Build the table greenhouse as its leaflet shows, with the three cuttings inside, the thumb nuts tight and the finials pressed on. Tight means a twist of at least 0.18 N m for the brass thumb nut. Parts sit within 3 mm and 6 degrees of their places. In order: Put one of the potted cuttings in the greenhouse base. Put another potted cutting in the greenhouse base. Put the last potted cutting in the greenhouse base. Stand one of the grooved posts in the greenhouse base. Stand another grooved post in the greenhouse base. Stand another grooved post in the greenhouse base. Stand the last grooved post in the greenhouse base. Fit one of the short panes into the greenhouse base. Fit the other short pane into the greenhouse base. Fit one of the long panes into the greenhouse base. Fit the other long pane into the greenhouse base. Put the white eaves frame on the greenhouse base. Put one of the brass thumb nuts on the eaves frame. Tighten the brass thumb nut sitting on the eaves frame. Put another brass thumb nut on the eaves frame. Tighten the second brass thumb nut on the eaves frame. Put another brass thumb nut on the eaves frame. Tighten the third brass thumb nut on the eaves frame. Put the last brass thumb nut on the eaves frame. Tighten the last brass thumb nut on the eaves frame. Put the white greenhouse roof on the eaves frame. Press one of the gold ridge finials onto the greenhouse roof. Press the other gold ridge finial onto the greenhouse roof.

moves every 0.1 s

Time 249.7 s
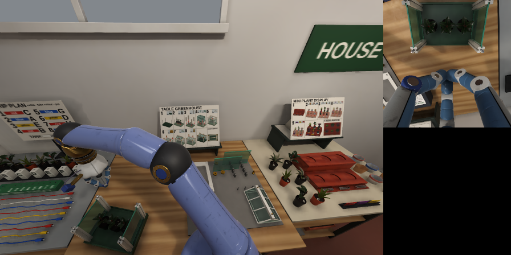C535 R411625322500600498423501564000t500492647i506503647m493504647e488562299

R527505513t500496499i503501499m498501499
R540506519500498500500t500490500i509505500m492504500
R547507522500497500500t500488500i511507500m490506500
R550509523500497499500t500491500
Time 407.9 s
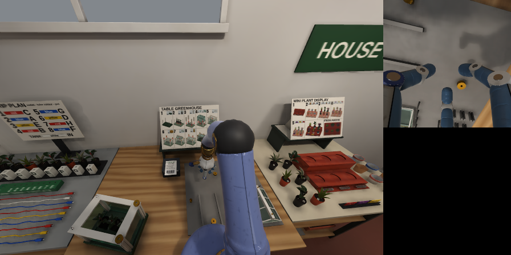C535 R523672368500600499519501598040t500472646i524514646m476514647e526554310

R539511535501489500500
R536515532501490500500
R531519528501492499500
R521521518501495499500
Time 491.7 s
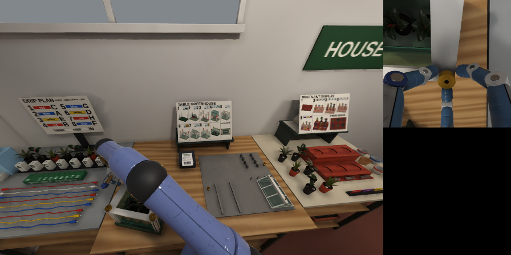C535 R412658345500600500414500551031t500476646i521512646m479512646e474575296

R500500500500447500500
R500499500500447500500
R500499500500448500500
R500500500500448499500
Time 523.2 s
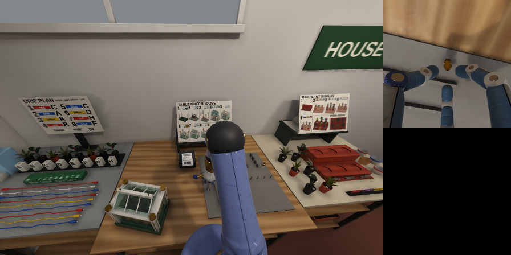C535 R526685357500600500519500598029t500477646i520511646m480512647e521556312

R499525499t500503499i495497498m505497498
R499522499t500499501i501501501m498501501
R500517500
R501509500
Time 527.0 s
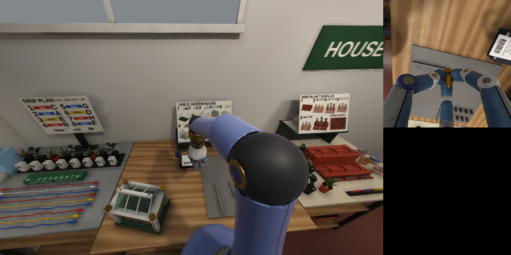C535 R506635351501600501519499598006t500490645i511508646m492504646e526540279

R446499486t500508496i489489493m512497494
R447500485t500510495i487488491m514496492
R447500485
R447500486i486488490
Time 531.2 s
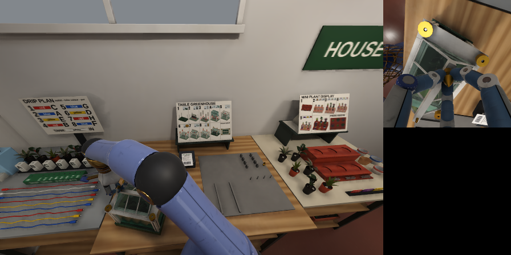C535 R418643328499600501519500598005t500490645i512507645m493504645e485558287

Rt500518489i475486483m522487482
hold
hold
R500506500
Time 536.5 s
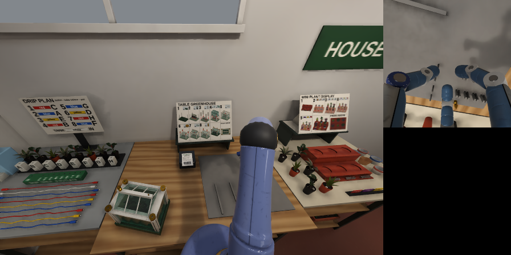C535 R585662378499600500519500598028t500478647i519511646m481511647e547560318

R553511515
R553511515
R552512516
R552512516
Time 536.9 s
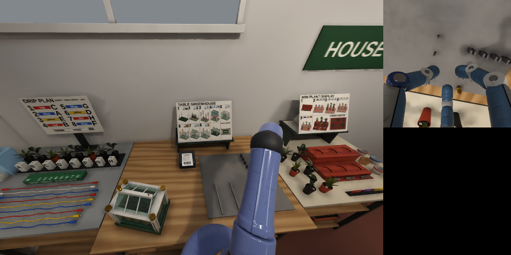C535 R611668385499600500519501598028t500478647i519511646m481511647e561574326

R546516515
R536526512
R523530508
R509527504
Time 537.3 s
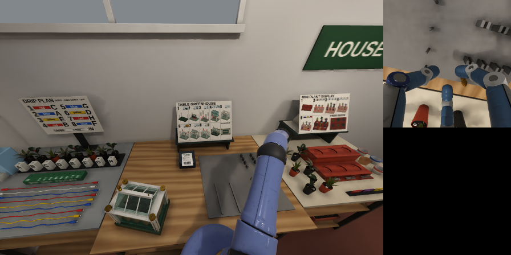C535 R625679389499600500519500598028t500478647i519511646m481511647e574592330

R501518501
R499508500
hold
hold
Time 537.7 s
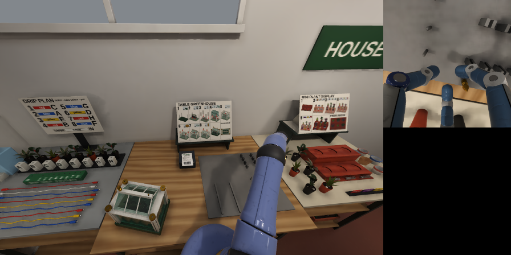C535 R625682389500600500519500598028t500478647i519511646m481511647e574594331

hold
hold
B503497500
B510489500
B520480501
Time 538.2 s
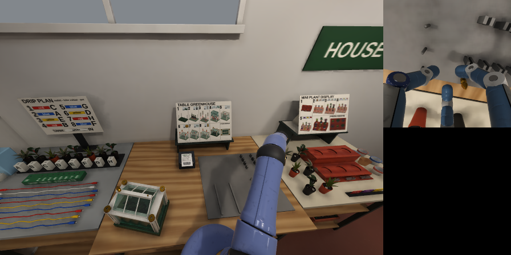C535 R625681390500600501519499598028t500478647i519511646m481511647e575594331

R501502502499500500500 B526474501
B526474500
B520479500
B511489500
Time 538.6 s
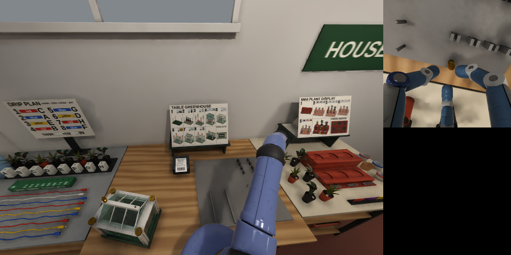C535 R625682389500600500519500598028t500478647i519511646m481511647e574594331

hold
hold
hold
hold
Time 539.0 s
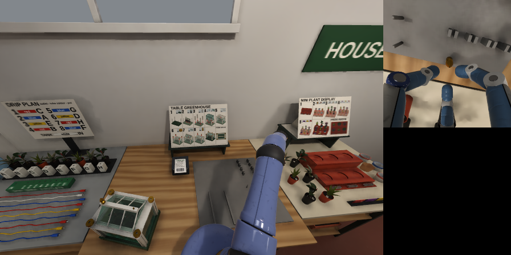C535 R625682389500600500519500598028t500478647i519511646m481511647e574594331

hold
hold
hold
R499510502
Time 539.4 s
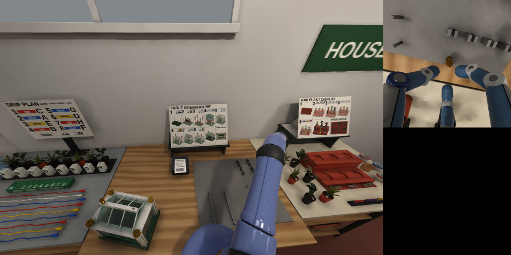C535 R625682389500600500519500598028t500478647i519511646m481511647e574594331

R499519503
R499525502
R500526501
R500523501
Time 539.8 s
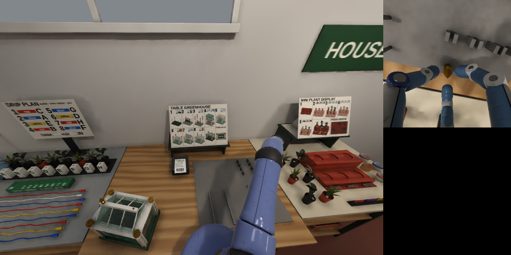C535 R624692390500600500519500598028t500478647i519511646m481511647e575600332

R500517501
R500509500
hold
hold
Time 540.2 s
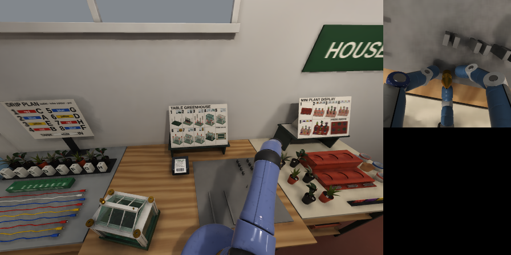C535 R624697391500600500519500598028t500478647i519511646m481511647e576603333

hold
Rt500506500i496498500m504497500
hold
Rt500506500i496498500m504497500
Rt500506500i496498500m505497500
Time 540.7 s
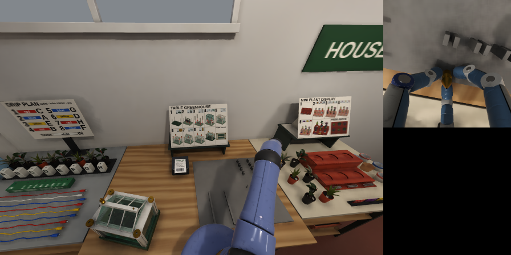C535 R624696391500600500519500598019t500484647i516509647m485509647e576603333

Rt500506500i496498500
Rt500506500i496498500m505498500
Rt500501500i496497500m503499500
Ri496497500m500500499
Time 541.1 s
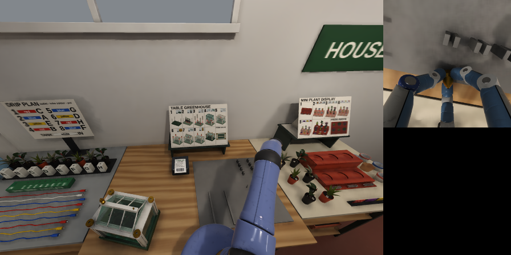C535 R624696391500600500519500598010t500488648i512507647m488508648e576603333

Rt500503499i499499500m502498499
Rt500508496i494497496m508495495
Rt500512494i489494493m514492493
hold
hold
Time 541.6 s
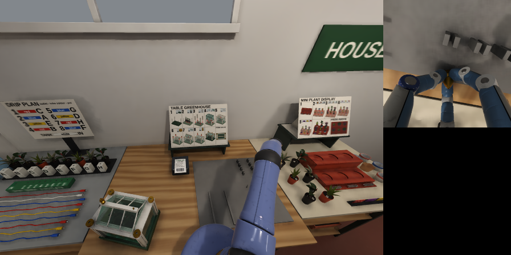C535 R624696391500600500519500598007t500491646i511506646m489507647e576603333

Rt500509496i489494494
Rm512492493
hold
hold
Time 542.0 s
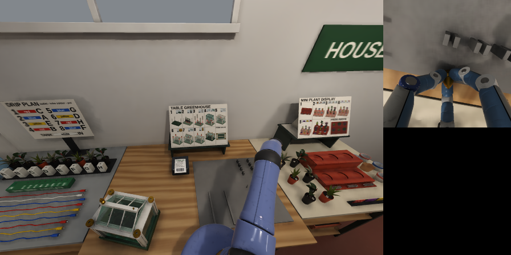C535 R624696391500600500519500598007t500491647i511506646m489507647e576603333

R498487499
R494474497
R482467492
R469467487
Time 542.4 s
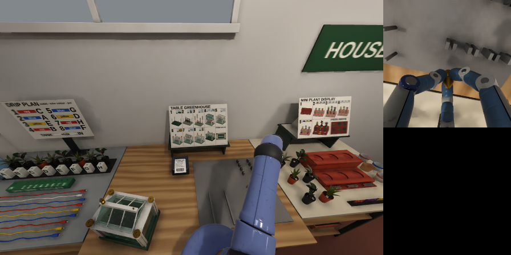C535 R619686388500600500519500598007t500491647i511506646m489507647e572593332

R459471482t500510495i487494493m514491492
R455477480t500512494i486493491m515490491
R453481479t500513493i484492490m517490489
R452484479
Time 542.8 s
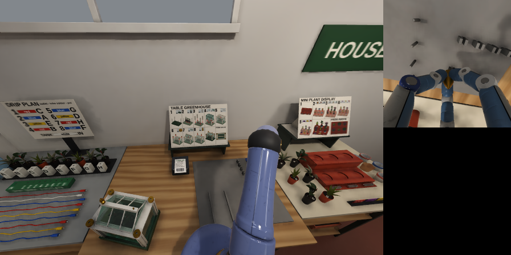C535 R600676380501600501519499598006t500491646i510506646m489507647e558573326

R451485479
R451485479
R452485479
R452485479
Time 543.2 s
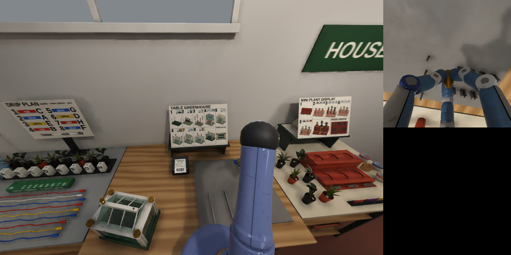C535 R582671372501600501519499598006t500491646i510506646m489507646e546559317

R451485479
R451485479
R452485479
R452485479
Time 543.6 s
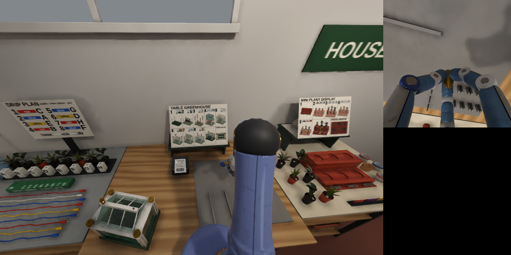C535 R558664361501600501519499598006t500491646i510506646m489507646e536550305

R452485479
R452485479
R452485479
R451485479
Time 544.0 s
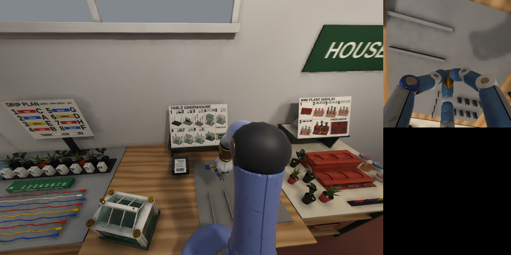C535 R538657352501600500519500598006t500491646i510506646m489507646e530543291

R451485479
R452485479
R452485479
R452485480500500501500
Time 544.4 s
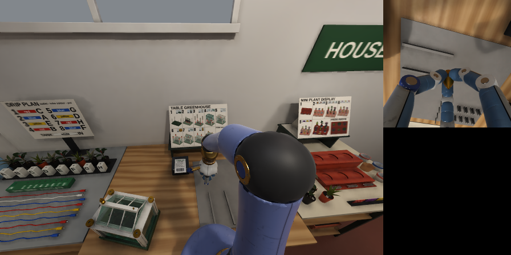C535 R517651343501600500519500598006t500491646i510506646m489507646e529540280

R452485479
R452485479
R451485479
R451485480
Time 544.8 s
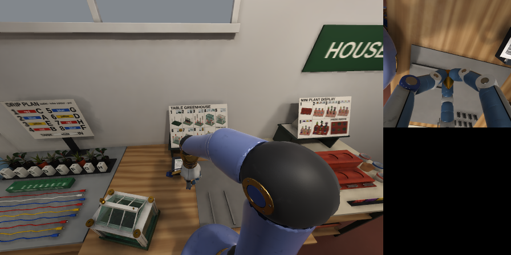C535 R496645333501600501519499598006t500491646i510506646m489507646e528539273

R452485479
R451485479
R451485479
R451485480
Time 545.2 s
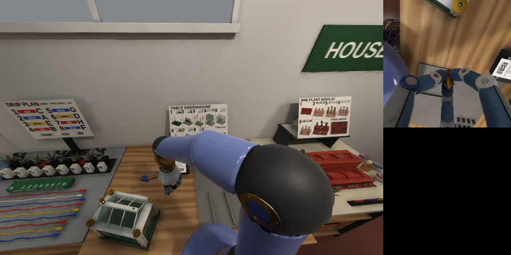C535 R475638324501600500519499598006t500491646i510506646m489507646e526539271

R452485480
R452486479t500512494i483493490m516489490
R452487478
R452488479
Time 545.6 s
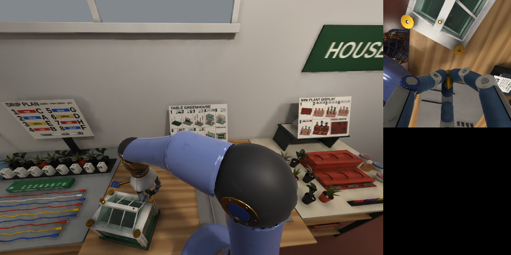C535 R455632315501600500519500598006t500491646i510506646m489507647e519540273

R454492480e477506503
R459498482
R473507487
R487513494
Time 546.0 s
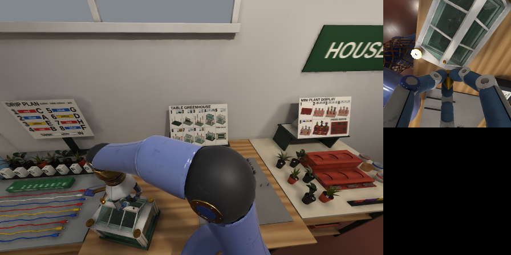C535 R440633309501600500519500598006t500491646i510506646m489507647e509543275

R496510499t500510495i486494492m515491491
Rt500508496i488495493m512492493
R500500500500500501500
Rm513492493
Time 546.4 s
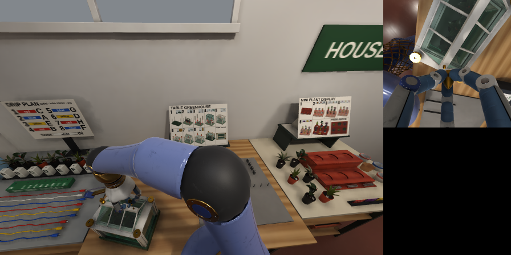C535 R439635308500600500519500598006t500491647i510507646m489507647e508543276

R501500500t499510495i486494492m515491491
R502504499t499513492i482491488m519489487
R502508497i481491488m520488487
R502509496
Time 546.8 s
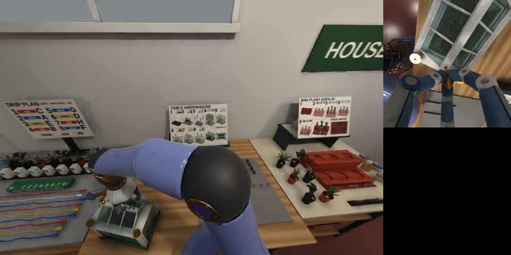C535 R440637308500600500519500598006t500492646i510506646m489507647e508543276

R502508496t499513493m520488487
R502507497t499513493
R501506499t499513493
R500506500
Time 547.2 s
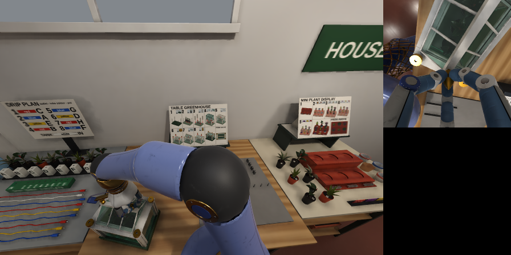C535 R440640307500600500519500598006t500492646i510506646m489507647e508543276

R500506500
hold
hold
hold
R500503500
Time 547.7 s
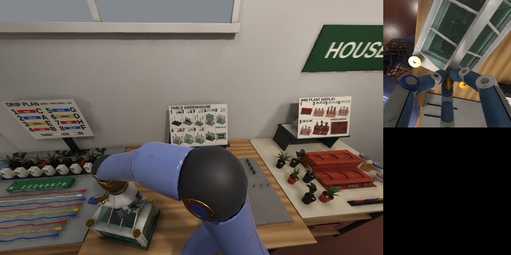C535 R440641307500600500519500598006t500492646i510506646m489507647e507544276

R500506500
R500507500
R500509500t499514493i480490487m521488486
R500511500t499516491i478489485m524487483
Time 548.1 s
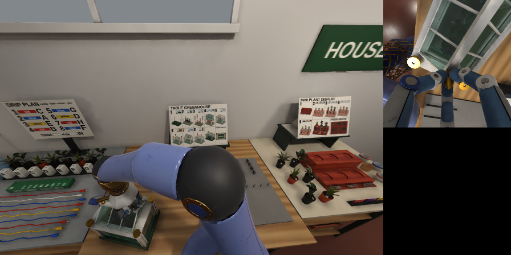C535 R440643307500600500519500598005t500492646i510506646m489506646e506544277

R500513500t500519488i477486483m525485482
Rt500520487i476486482m526485481
hold
Rt500519488
hold
R500511500
R500506500
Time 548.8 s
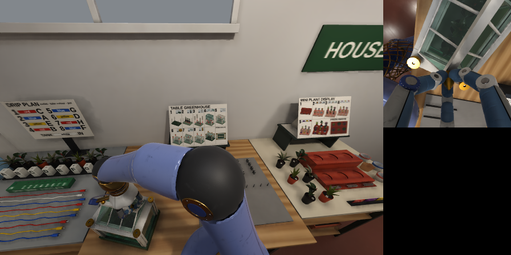C535 R440643307499600501519499598005t500493645i510506645m490506646e506544277

R500501500
R500500500
R500500500
hold
Rt500514492i482489488m519488487
Rt500510495i487492493m514491492
Rt500504499i495497498m505497498
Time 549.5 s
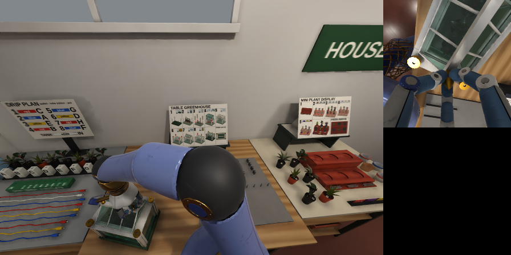C535 R440643307500600500519500598005t500492646i510506646m489506646e507544276

Rt500500499i500500499m500501500
Rt500499499i501501499m499501499
Rt500499499i501501499m499501499
Rt500498500i501501500m499501500
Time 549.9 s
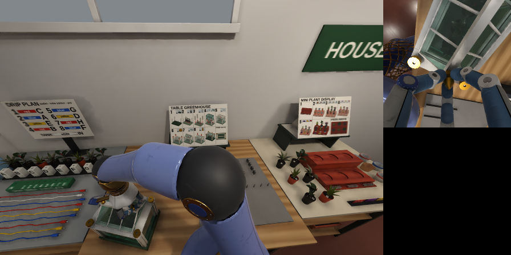C535 R440643307500600500519500598010t500490646i512507646m487508646e507544276

Rt500492500i505503500m495503500
Rt500484500i512506500m489506500
Rt500484500i513507500m486508500
Rt500489501i508505501m492504501
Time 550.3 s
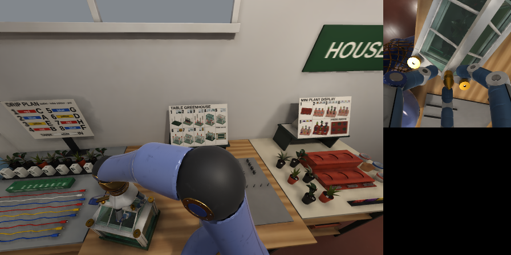C535 R440643307500600500519500598036t500474646i523513646m477514646e507544276

Rt500496501i503502501
hold
R500497500
R500486500
R501473500
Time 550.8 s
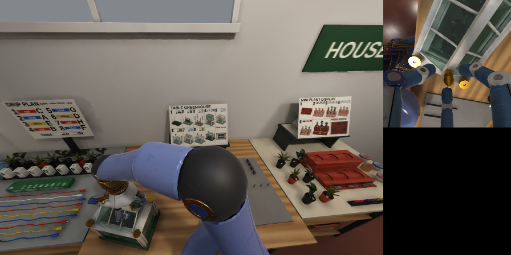C535 R440640307500600500519500598040t500472647i524514646m475514647e508543276

R505459498
R510452495
R519457491
R527468487
